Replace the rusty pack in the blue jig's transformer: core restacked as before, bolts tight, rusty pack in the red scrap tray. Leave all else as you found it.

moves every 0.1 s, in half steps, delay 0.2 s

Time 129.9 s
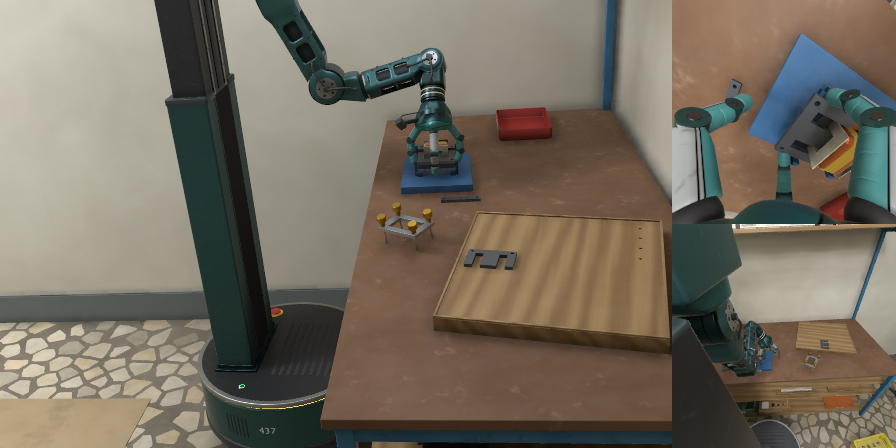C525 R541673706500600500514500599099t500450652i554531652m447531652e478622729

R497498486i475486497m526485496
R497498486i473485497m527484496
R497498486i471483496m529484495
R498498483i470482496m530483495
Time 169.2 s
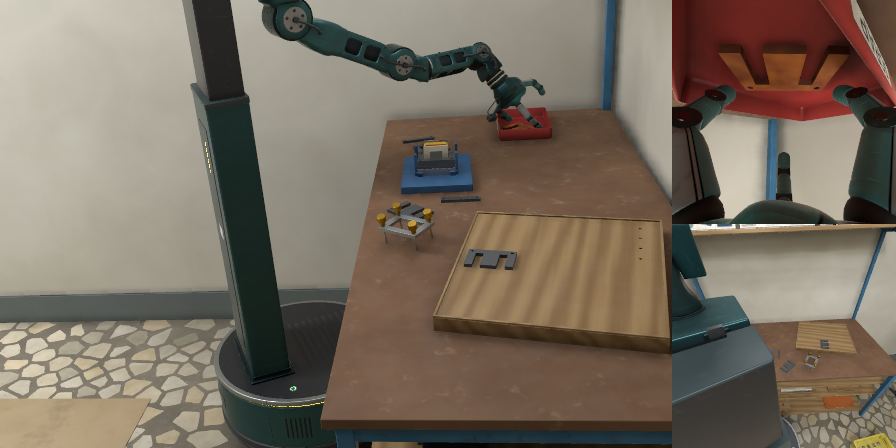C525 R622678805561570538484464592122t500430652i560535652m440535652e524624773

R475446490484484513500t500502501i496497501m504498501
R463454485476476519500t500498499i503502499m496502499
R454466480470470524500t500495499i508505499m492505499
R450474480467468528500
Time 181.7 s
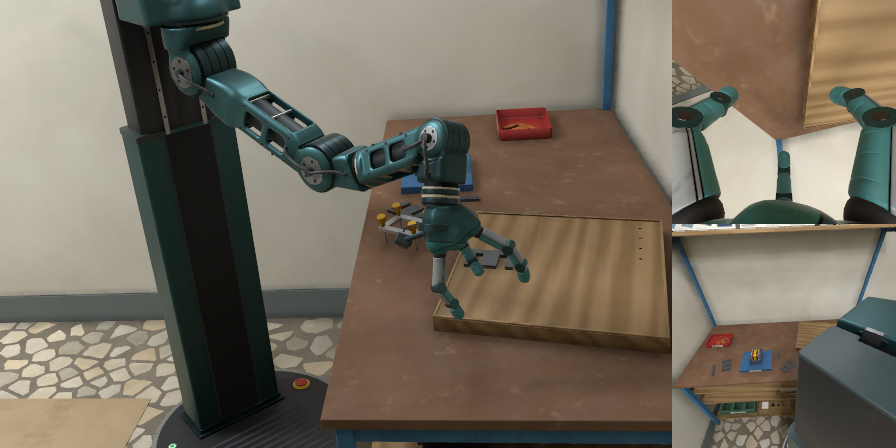C525 R543656524551585489578459547116t500433652i558533652m442533652e479619579

R581496549527564455500
R568496551531566460500
R556500553537566466500
R544506556539566471500
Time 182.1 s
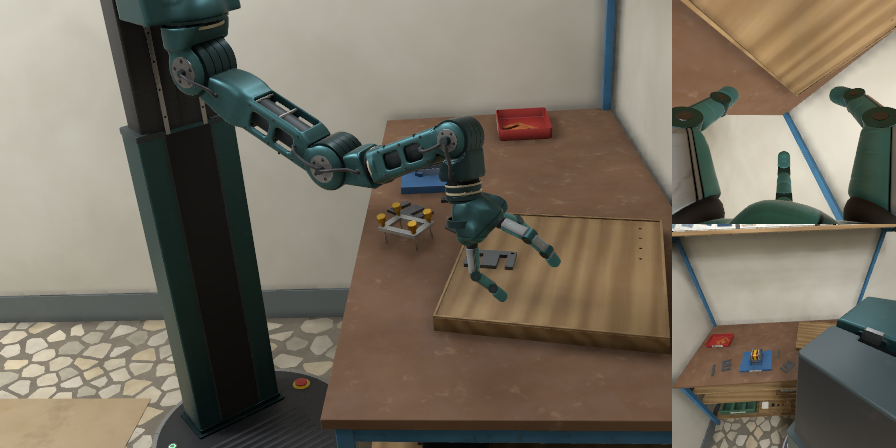C525 R562655534568568474571430500116t500433652i558533652m442533652e483621585

R532512560543568478500
R522518567546568486500
R513522574547566492500
R505528580548566498500
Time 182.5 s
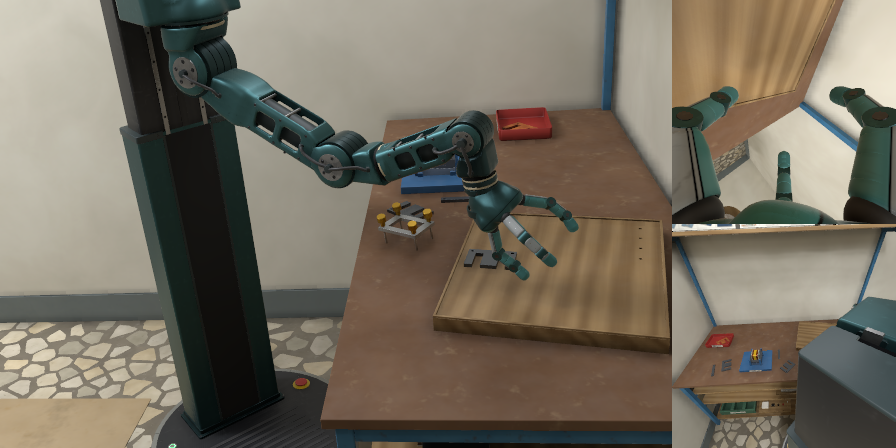C525 R569657547563568461545428447116t500433652i558533652m442533652e486623592

R495530588551564503500
R487530594552560510500
R481528597548556516500
R478524598547550521500
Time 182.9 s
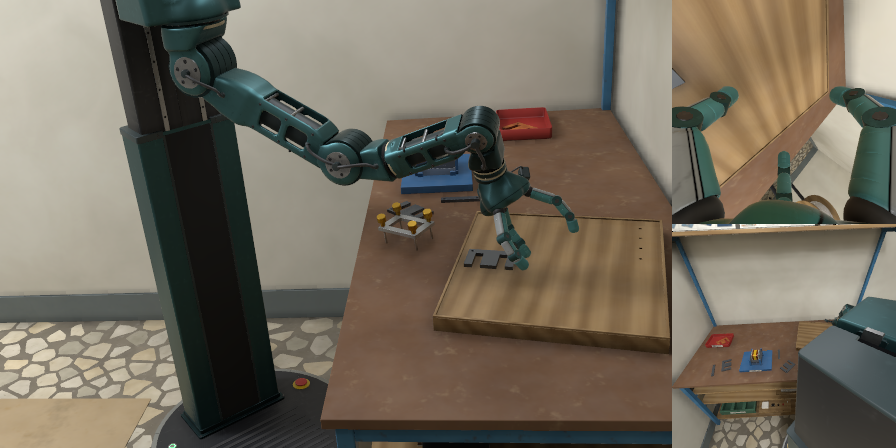C525 R568664566542583463512455412116t500433652i558533652m442533652e488625598

R473520598543546523500
R471514598541542524500
R471510593538538526500
R472504583533532526500
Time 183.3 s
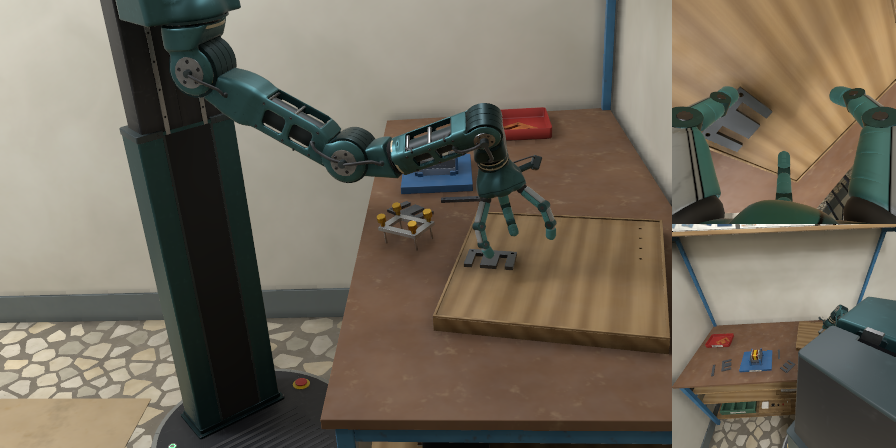C525 R562669588517597482483485403116t500433652i558533652m442533652e489626603

R478502563526522521500
R486502538518514513500
R493502517
R498500505
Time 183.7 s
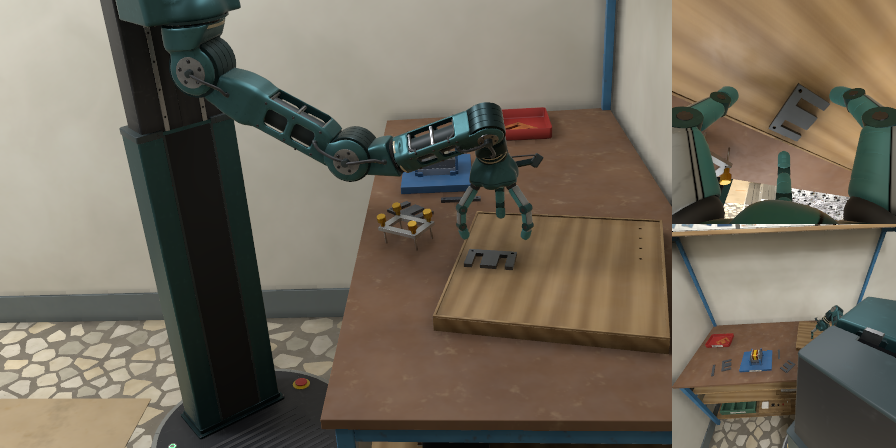C525 R557669602501600499467499405116t500433652i558533652m442533652e490626606

R498500501500500500500
hold
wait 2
R501514502
R500528504
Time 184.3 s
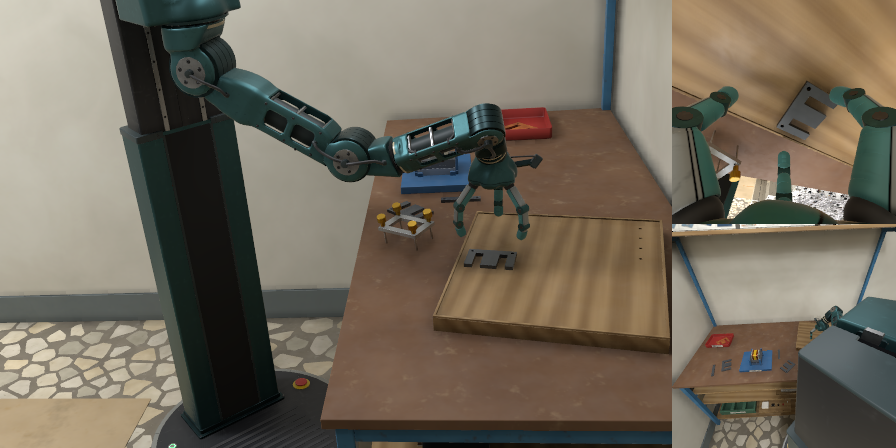C525 R557669603500600500467500406116t500433652i558533652m442533652e490626606

R499538507
R500538504
R501534502
R500526500500502500500
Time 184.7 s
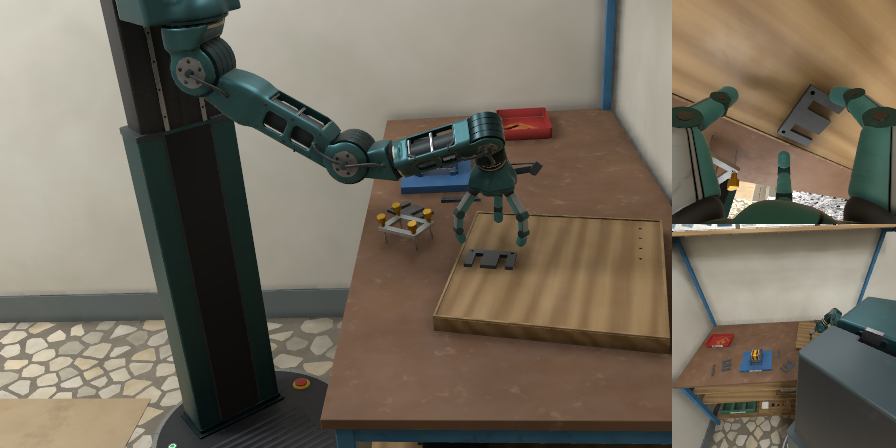C525 R557676604500600500467500406116t500433652i558533652m442533652e489628607

hold
hold
R500500500
hold
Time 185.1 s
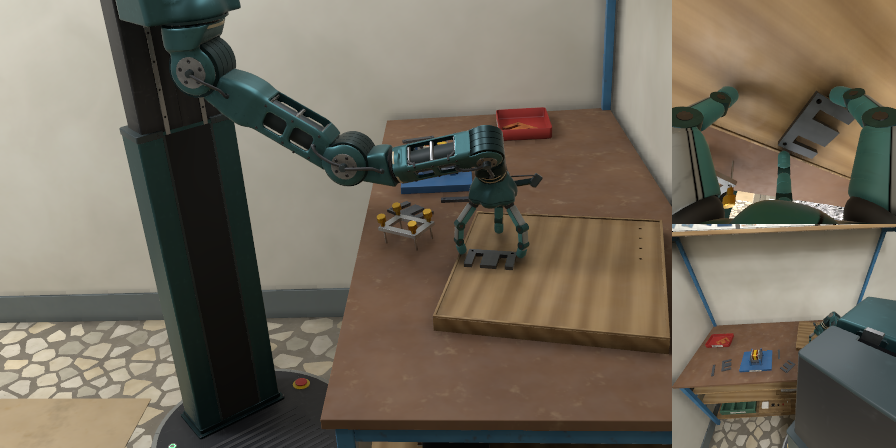C525 R557680604500600500466500406116t500433652i558533652m442533652e488629607

Rt500507500i497498500m503498500
Rt500512500i492495500m507496500
R500502500t500514500i489494500m511494500
Rt500508500i489494500m511494500
Ri501500500m500500501
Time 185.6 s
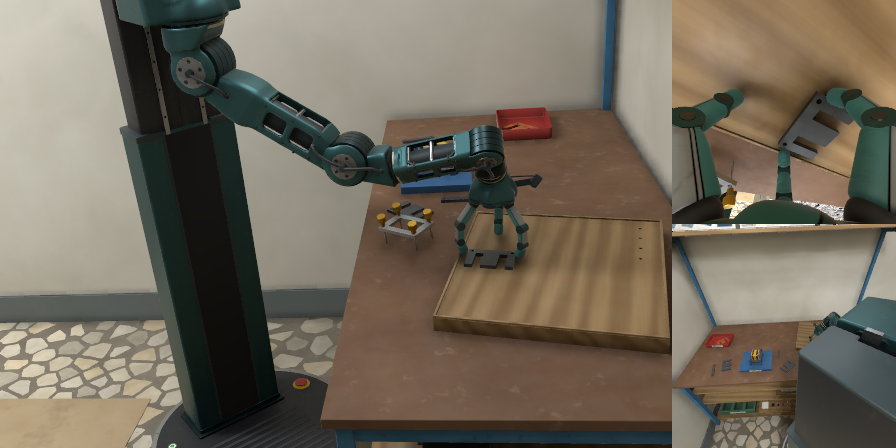C525 R557680604500600500466500406101t500444652i552530652m448530652e488629607

Rt500502500m499501500
Rt500504500
Rt500506500
Rt500511500
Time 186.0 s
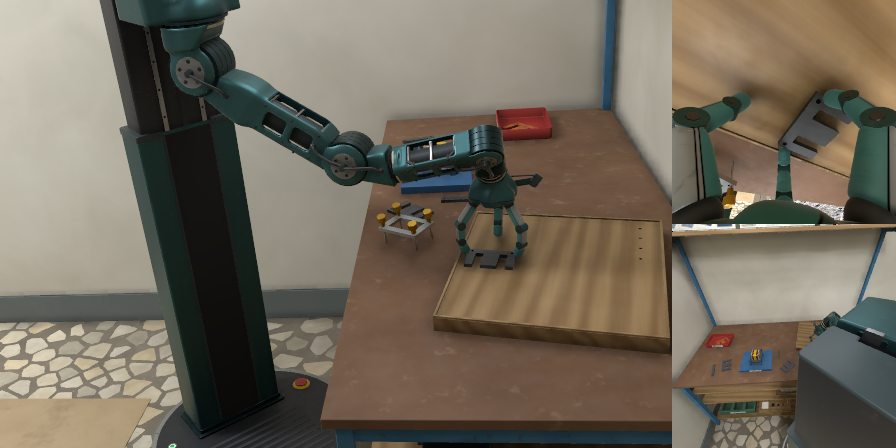C525 R557680604500600500466500406098t500449652i553530652m448530652e488629607

Rt500502500i493496501m506497501
Rt500501499i490494500m509495500
Rt500502499i487493500m512493500
hold
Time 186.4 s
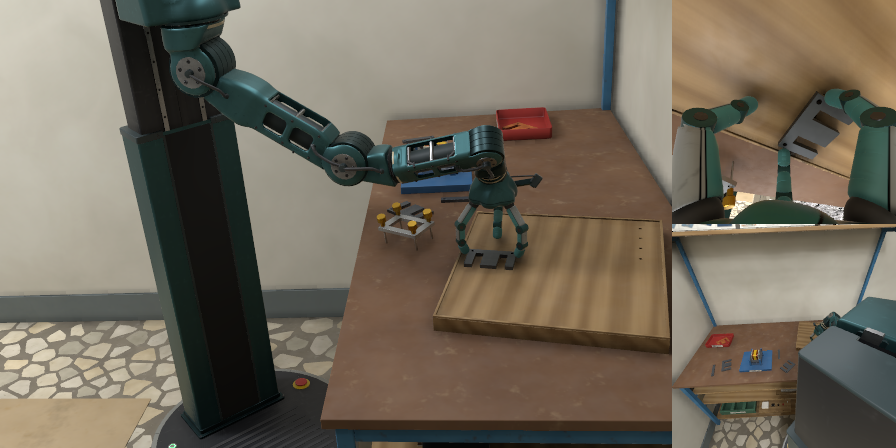C525 R557680604500600500466500406093t500455652i551530652m449530652e488629607

Rt500504500i490494500m510494500
Rt500503500i488493500m511494500
Rt500504500i487493500m512493500
Rt500504499i486492499m513492499
Ri485491499m515492499
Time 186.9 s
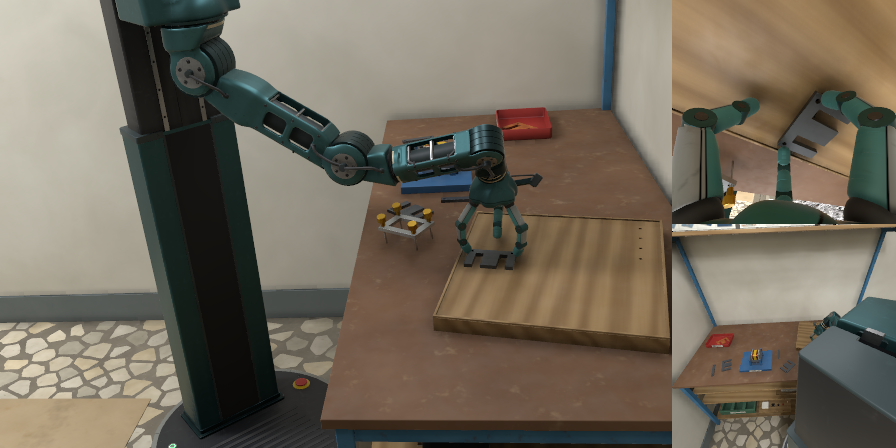C525 R557680604500600499466500406086t500460652i549528652m451528652e488629607

Rt500503499i483490498m516491498
Rt500503499i482490498m517490498
Rt500503499i481489498m518489498
Rt500503500i479488498m520489498
Rt500503499i478487497m521488497
Rt500503500i477487497m522487497
Rt500503499i476486496m523487496
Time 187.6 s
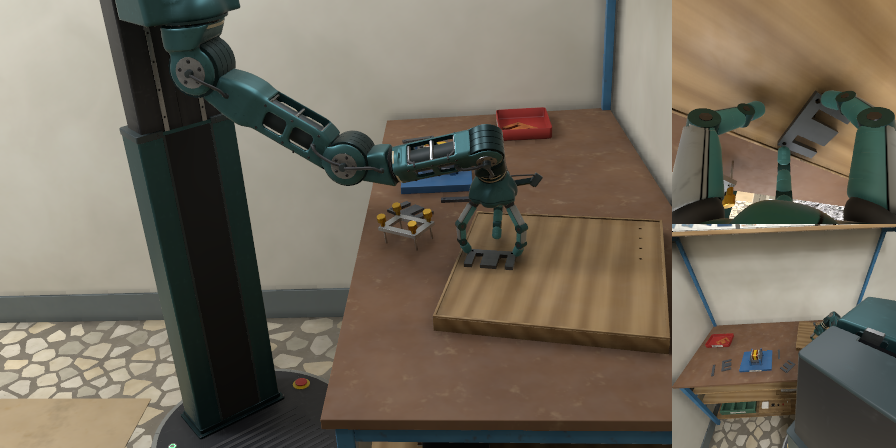C525 R557680604500600499466500406080t500468650i549528652m451528652e488629607

Rt500503499i475485496m524486496
Rt500503499i473485496m526485496
Rt500503499i472484495m527484495
Rt500503499i471483494m528484494
R498500501t500503499i470483494m529483494
R498496501i469482493m530482493
R500486500t500502499i467481493m532482493
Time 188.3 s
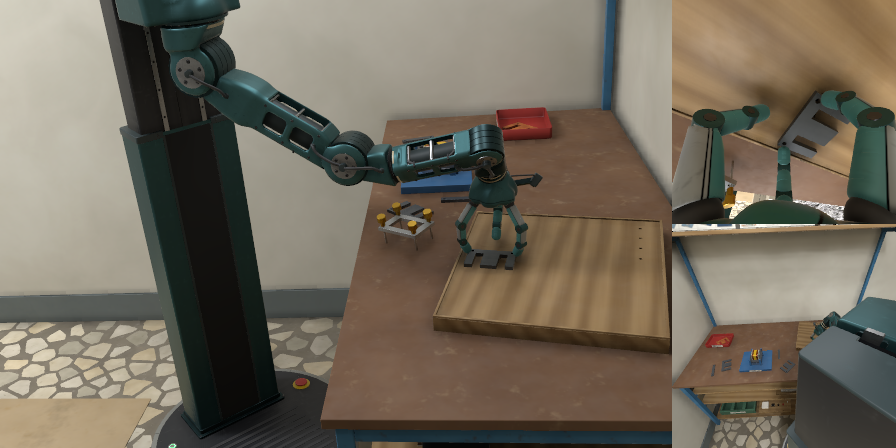C525 R557680604500600500466500406076t500473648i549528652m451528652e488629607

R500474500t500503499i466481492m533481492
R502468499t500503499i465480492m534480492
R500474500t500503499i464479491m535480491
R500484500i463479490m536479490
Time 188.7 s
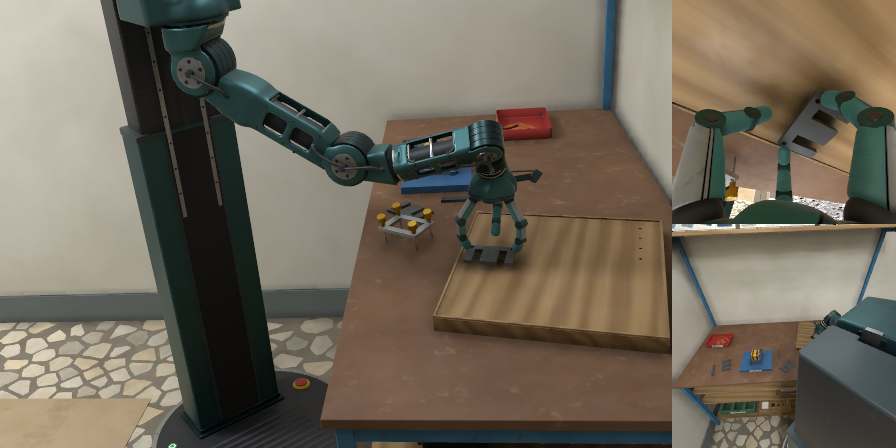C525 R557676604500600500466500406074t500476647i549528653m451528652e488628607

Rt500502499i462478489m537478490
Rt500502499i461478488m538478489
Rt500502499m539478489
hold
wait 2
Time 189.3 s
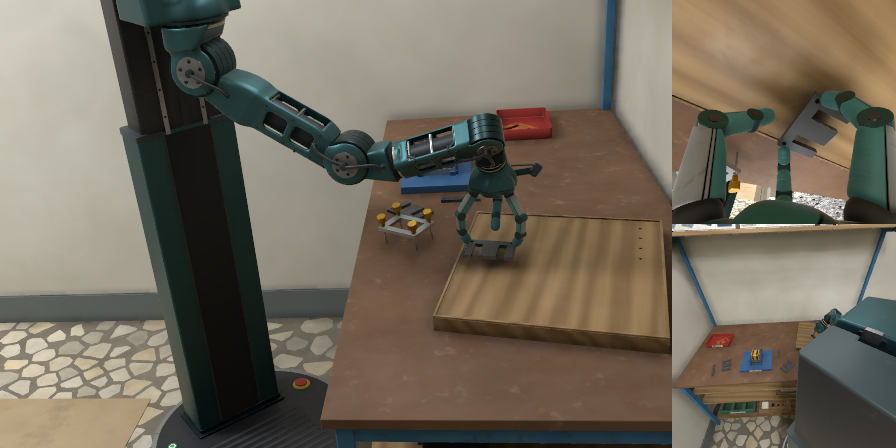C525 R557674604500600500466500406072t500480645i549528653m451528652e489628607

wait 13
R500496500
R500488500e502490499
R500476500e500476500
R500464500e500464500
R498454501e500458500
R498444501e503454501
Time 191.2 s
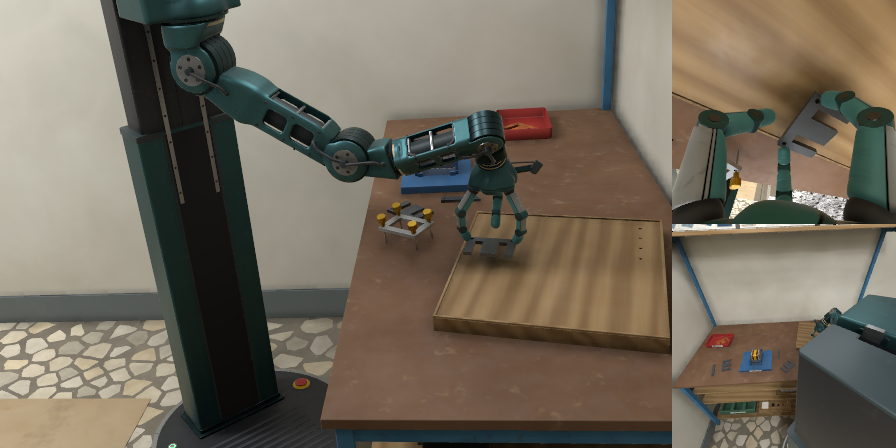C525 R557671604500600500466500406072t500480645i549528653m451528652e489624607

R500444500e503454501
R500452500e502456499
R500456500e500456500
R500456500e500456500
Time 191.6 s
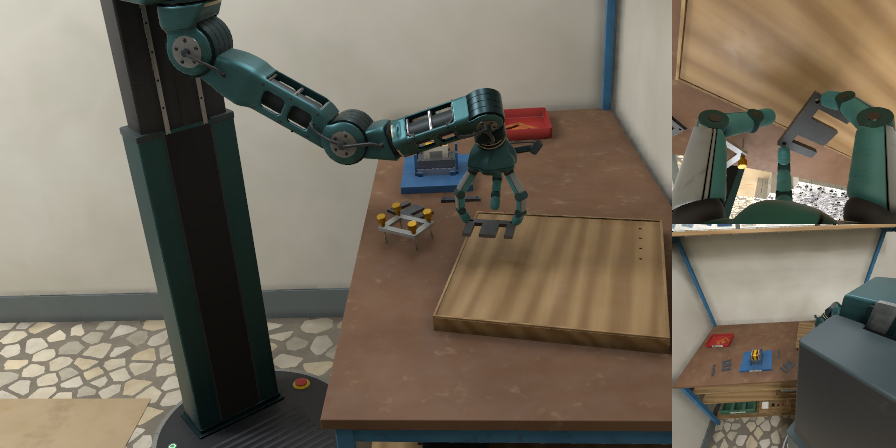C525 R557660604500600500466500406072t500480645i549528653m451528652e489614607

R497456499e500456500
R497454499e500456500
R500454500e500454500
R500456500e503454501
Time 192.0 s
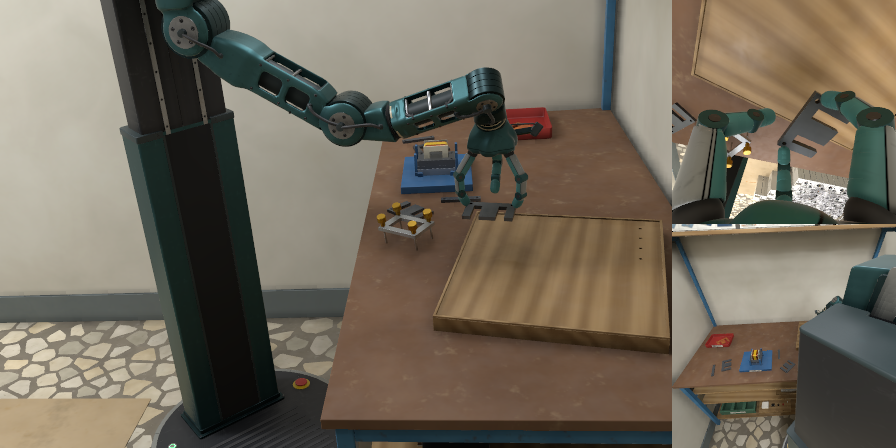C525 R557651604500600500466500406072t500480645i549528653m451528652e489605607

R500454500e503454501
R498452501e501456502
R498458501e500456500
R500472500e500462500
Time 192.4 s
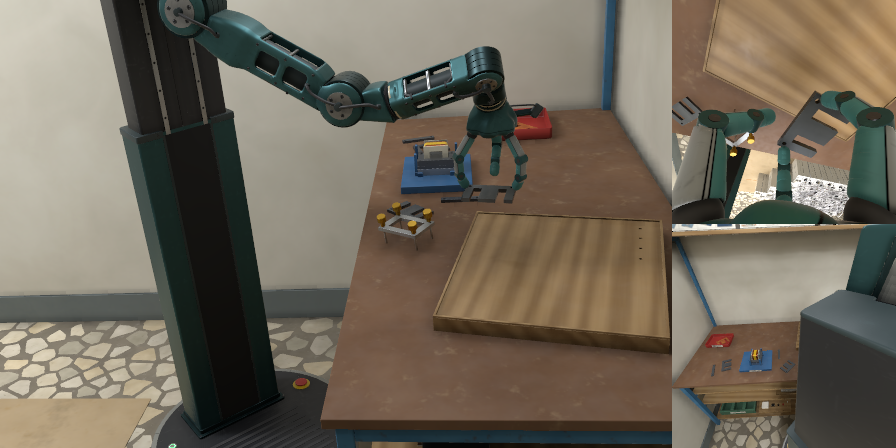C525 R557641604500600500466500406072t500480645i549528653m451528652e489595607

R500486500e500478500
hold
hold
hold
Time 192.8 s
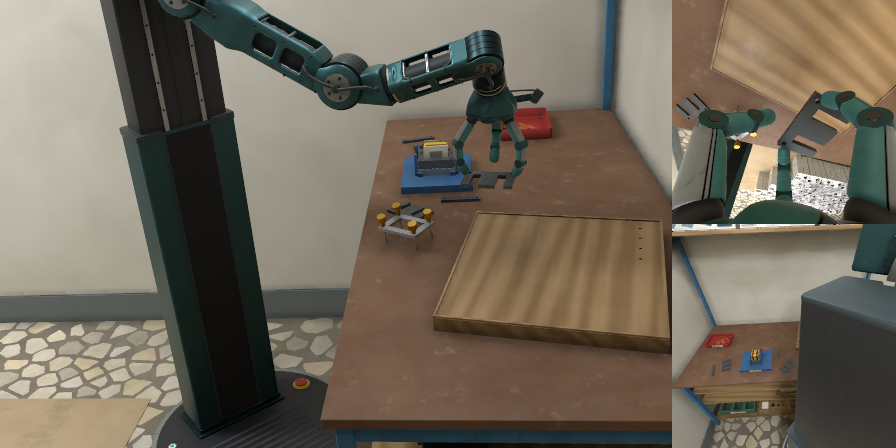C525 R557637604500600500466500406072t500480645i549528653m451528652e489590607

hold
hold
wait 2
B499500494
B498500484
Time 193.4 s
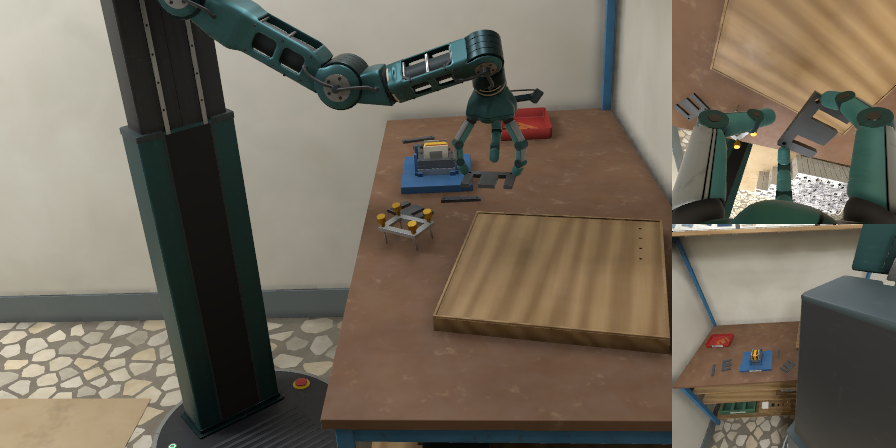C525 R557637604500600500466500406072t500480645i549528653m451528652e489590607

B496500470
R496496497 B494500459
B492500448
R496496497 B491500439
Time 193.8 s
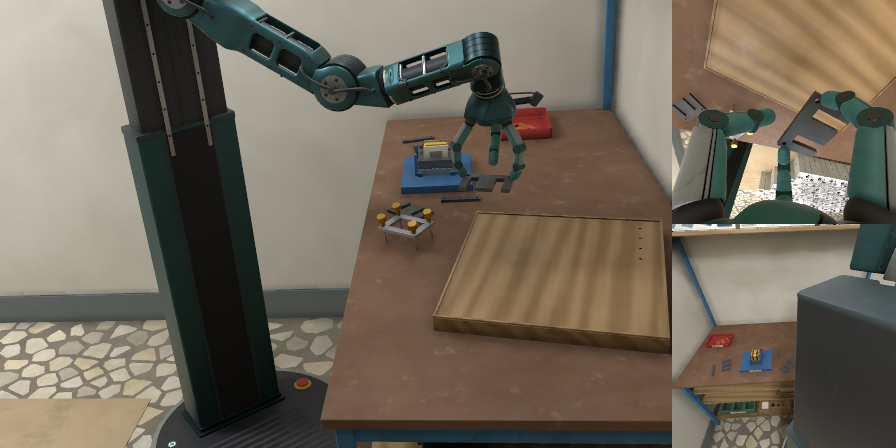C525 R554637596500600500460500408072t500480645i549528653m451528652e485590602

B491501432
B490501427
B489501424
B489501422
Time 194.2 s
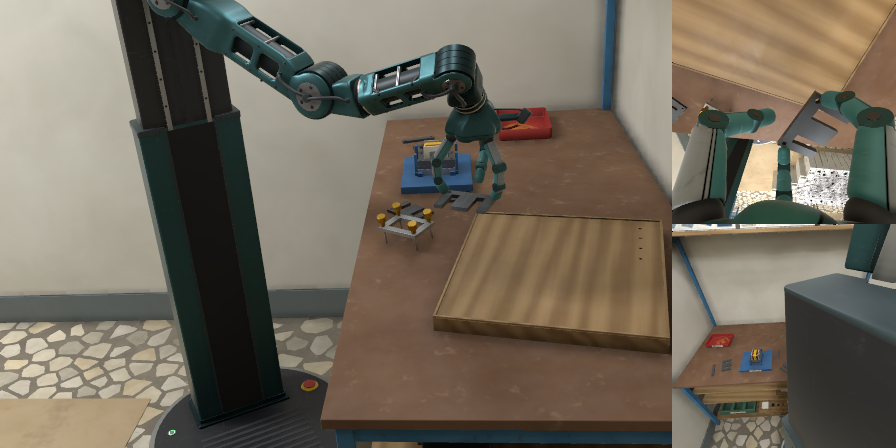C525 R540637573500600500444500417072t500480645i549528653m451528652e473590592

R498496501 B489501422
B489501424
B489501428
B491501435
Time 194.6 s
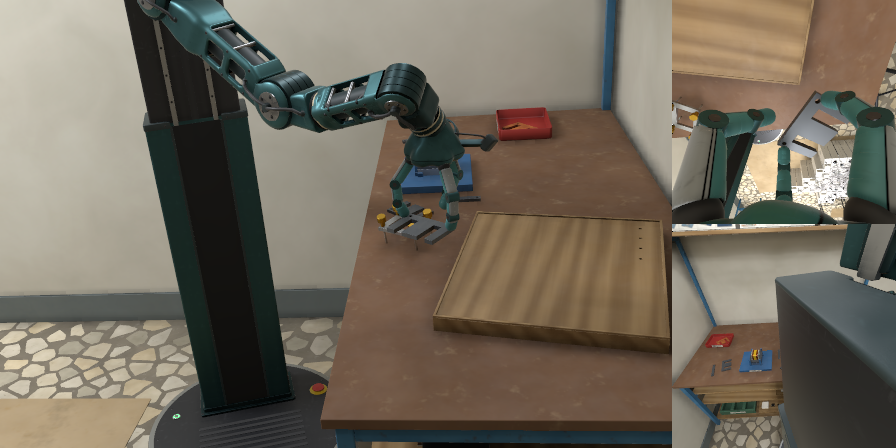C525 R518636549500600500426500432072t500480645i549528653m451528652e456590583

R501498502 B492501442
B493500451
B494500462
R503498501 B496500474
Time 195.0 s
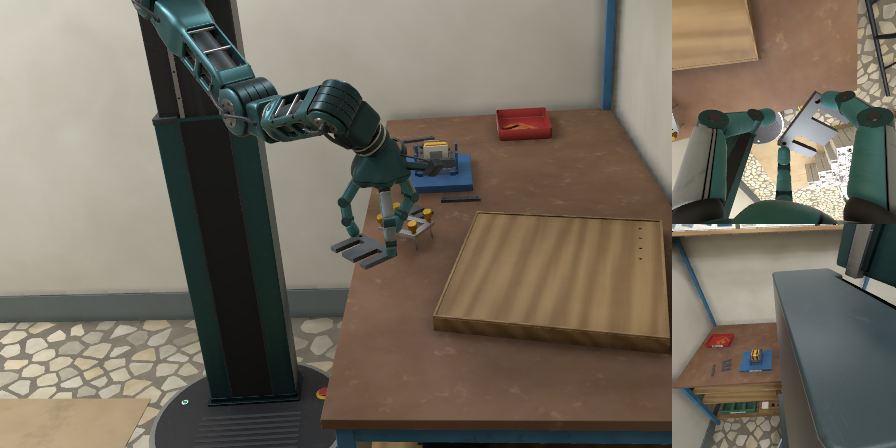C525 R496636534500600500415500447072t500480645i549528653m451528652e443590578

B498500486
R504498503
hold
hold
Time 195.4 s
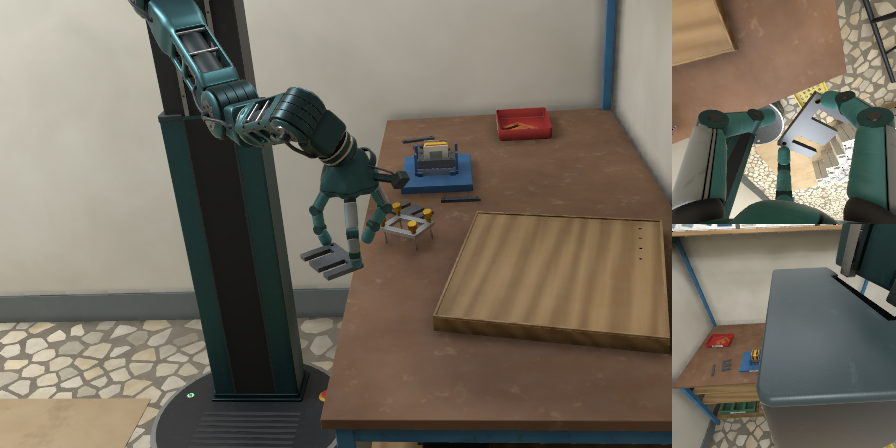C525 R488636530500600500412500453072t500480645i549528653m451528652e439590578

hold
hold
R498498501500500500500
hold
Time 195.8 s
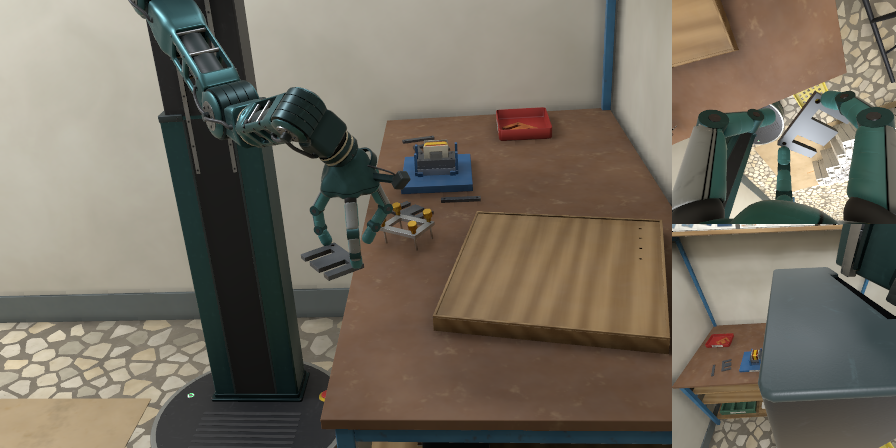C525 R488637530500600500412500453072t500480645i549528653m451528652e439590578

hold
B496500500
B488500499
B478500499
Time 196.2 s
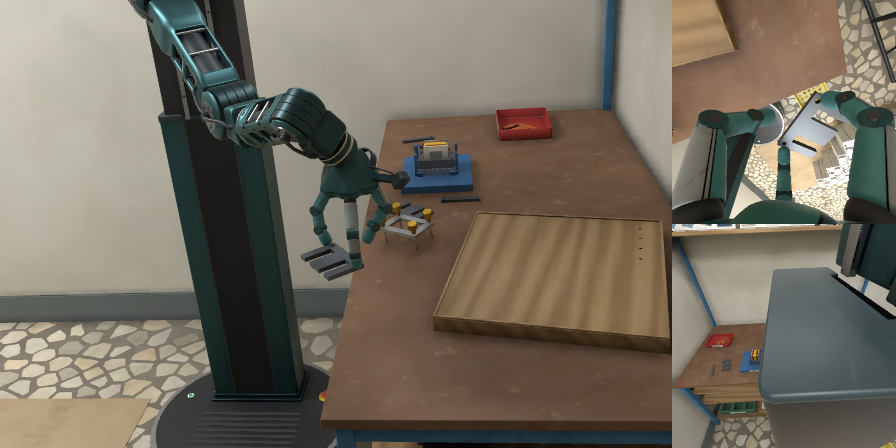C525 R488637530501600501412501453072t500480645i549528653m451528652e439590578

B468500500
R502494508 B459500500
B451500499
B444500499
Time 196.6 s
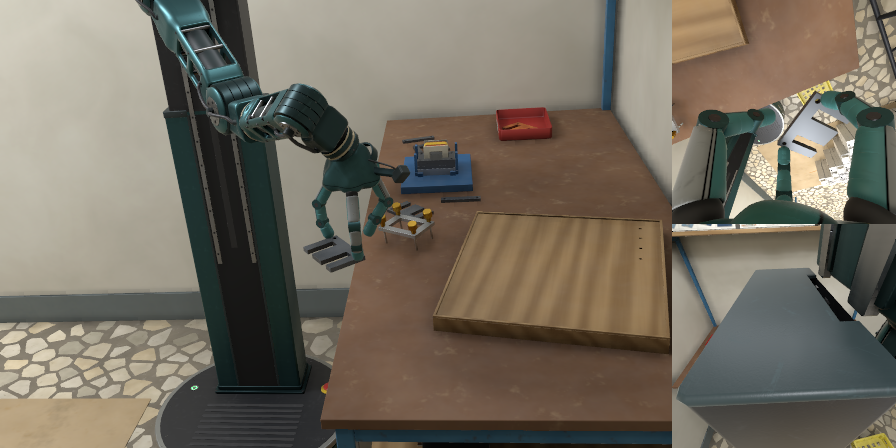C525 R490637543501600501412501453072t500480645i549528653m451528652e441590591

B439500499
B435500499
B431500499
B430500499
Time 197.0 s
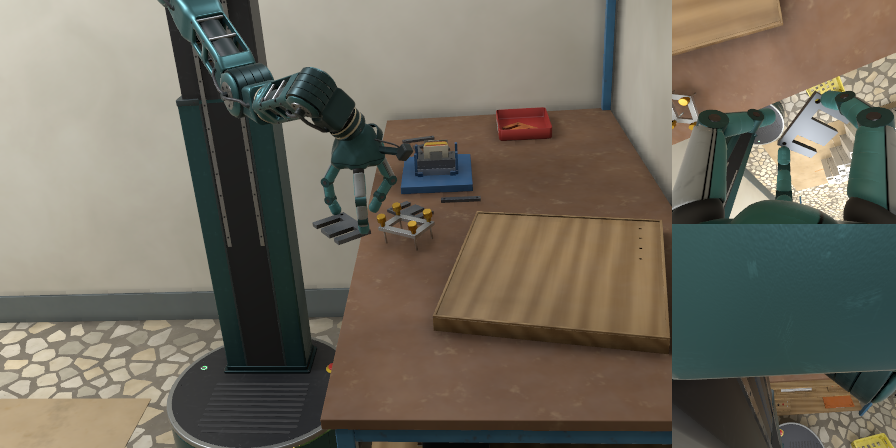C525 R493637568501600501412501453072t500480645i549528653m451528652e445590616

B431500499
B433500499
B436500499
B440500499
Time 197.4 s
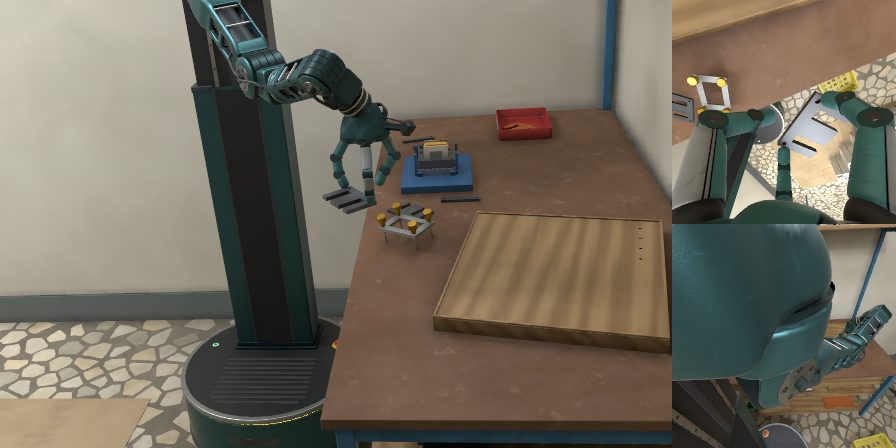C525 R497637597501600500411501454072t500480645i549528653m451528652e449590645

B446500499
B454500499
B463500499
B472500500
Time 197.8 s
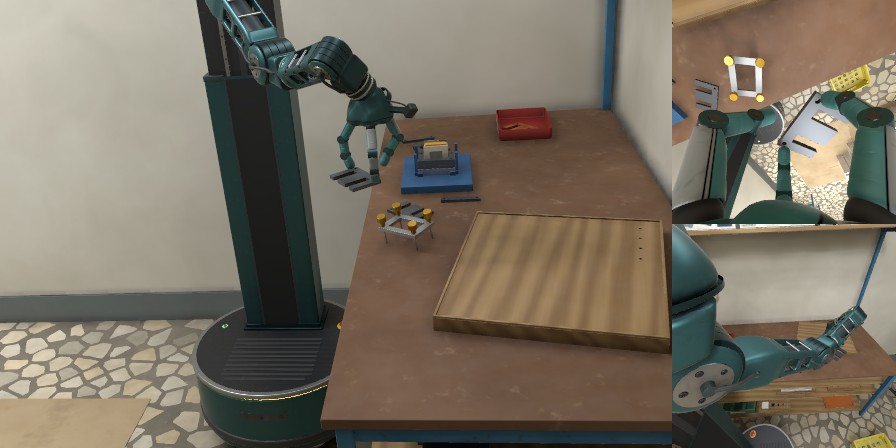C525 R501636621501600500411500454072t500480645i549528653m451528652e452590668

B481500500
B491500500
B498500504
B502500511
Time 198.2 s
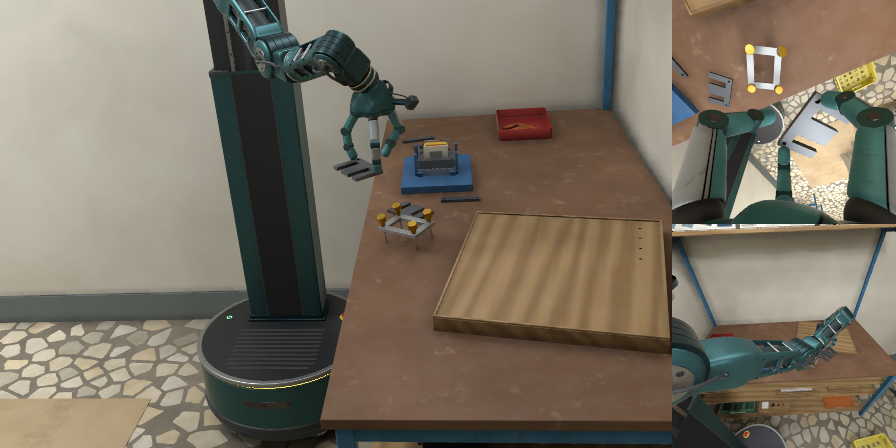C525 R502637629501600500411501454072t500480645i549528653m451528652e454590677

B503500522
R501498502 B504500532
B504500541
R503496505 B505500549
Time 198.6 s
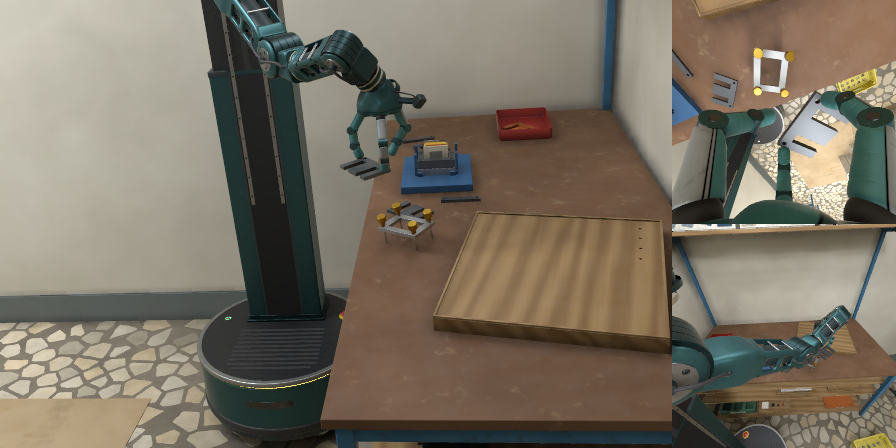C525 R509637632501600500414501449072t500480645i549528653m451528652e458590678

B506500557
B507500564
R502500499 B507501570
B507501575
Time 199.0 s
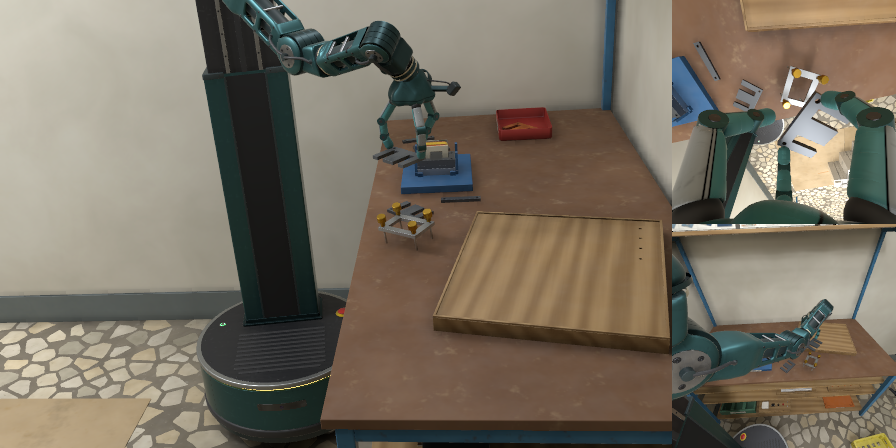C525 R528637646501600500423501436072t500480645i549528653m451528652e471591683

B508501578
B508501580
B509501582
B509501582
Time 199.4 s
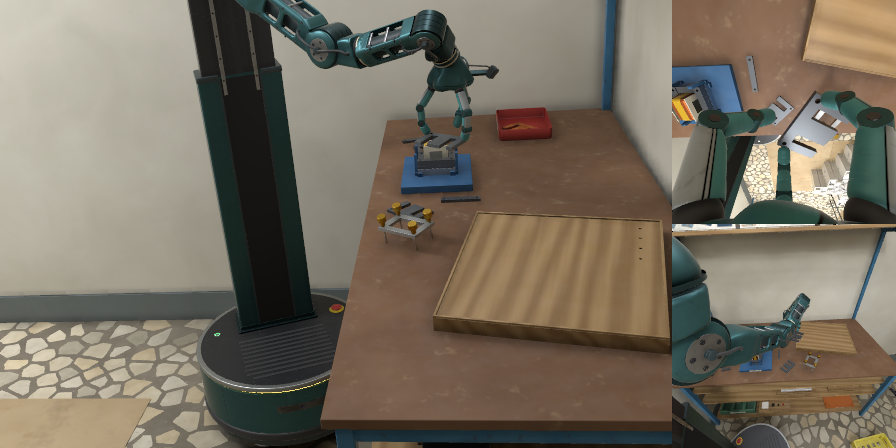C525 R552637671500600501440501420072t500480645i549528653m451528652e487590693

B508501581
B508501579
B508501575
B507501571
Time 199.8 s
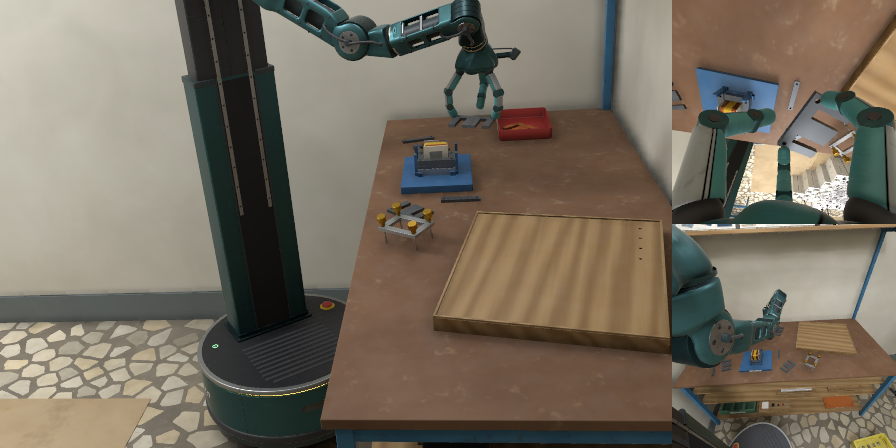C525 R569637701500600501461501408072t500480645i549528653m451528652e501590707

B506501565
B506501558
B506500551
B504500543
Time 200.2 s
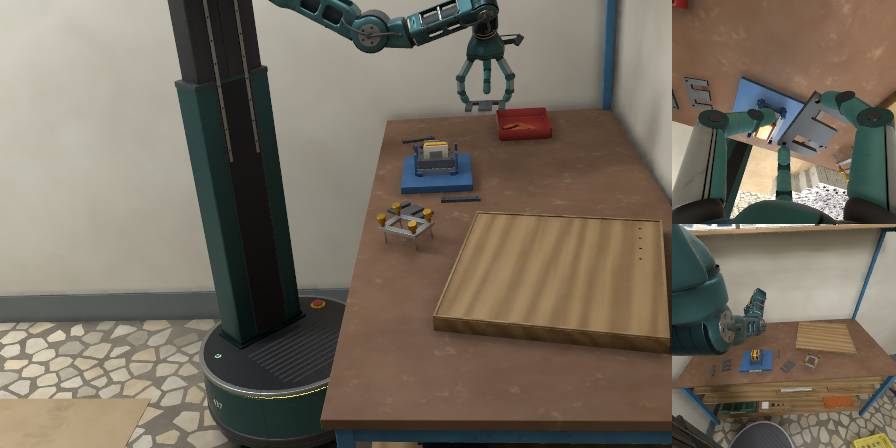C525 R577637728500600501480501402072t500480645i549528653m451528652e509590721

R499498498 B503500535
B502500525
R496496497 B502500515
R497496495
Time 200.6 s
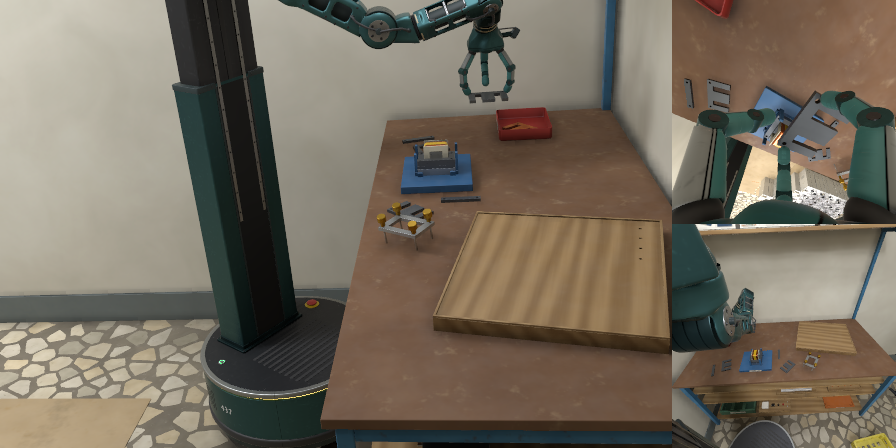C525 R579637744500600501491501400072t500480645i549528653m451528652e513590729

hold
R499498498
hold
hold
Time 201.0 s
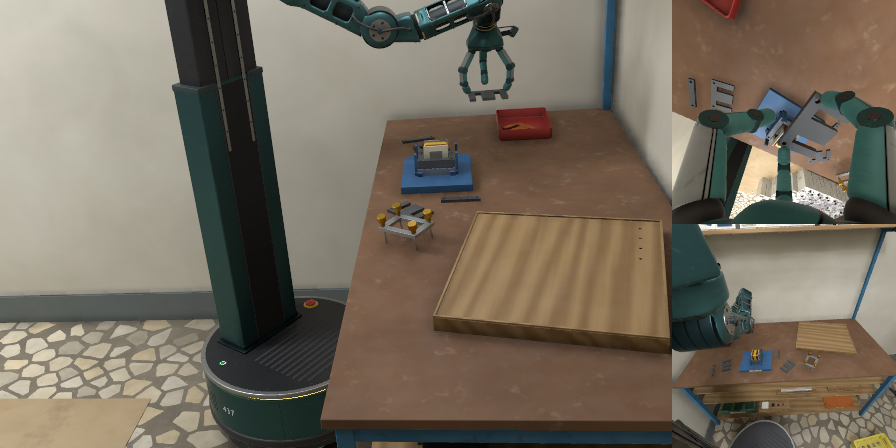C525 R579637744500600501492501400072t500480645i549528653m451528652e513590729

R500500500
hold
R499498498
R488502499
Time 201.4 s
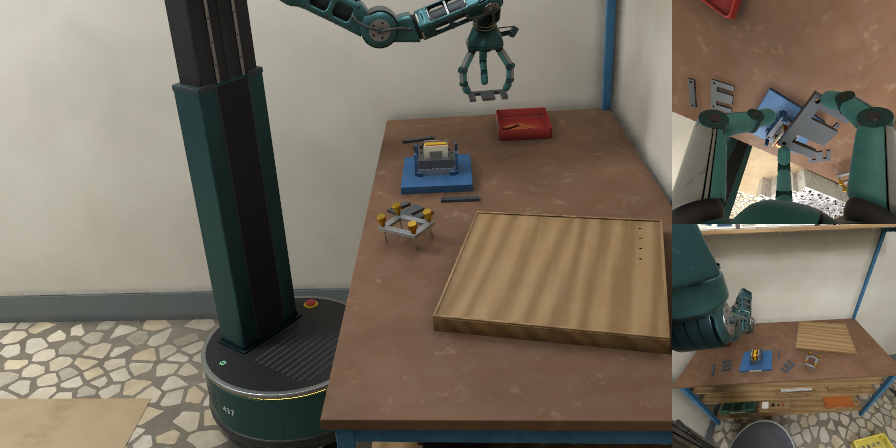C525 R579637745500600501492501400072t500480645i549528653m451528652e513590729

R467514501500502500500
R441528503
R420538502500504500500
R406544500498504501500
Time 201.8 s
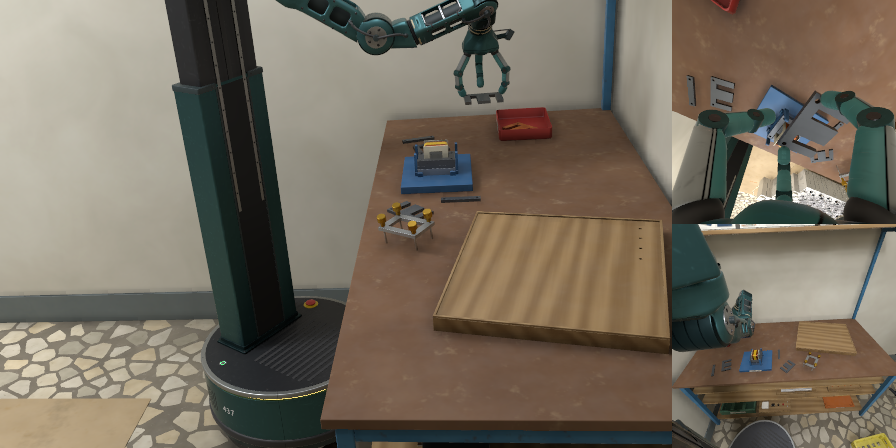C525 R573640745500600501491501400072t500480645i549528653m451528652e507598729

R402548500498504501500
R405548503498504501500
R410546503498504501500
R425536502498504501500
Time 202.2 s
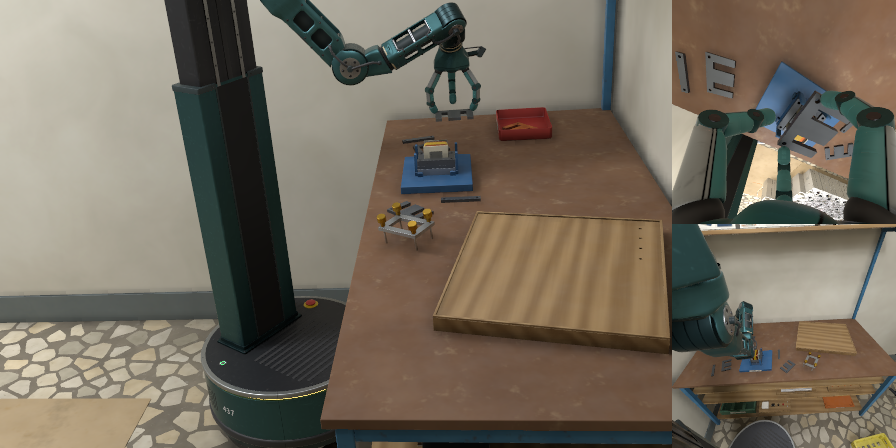C525 R553650745501600501488501401072t500480645i549528653m451528652e488615730

R447524502
R470514499
R488506499
hold
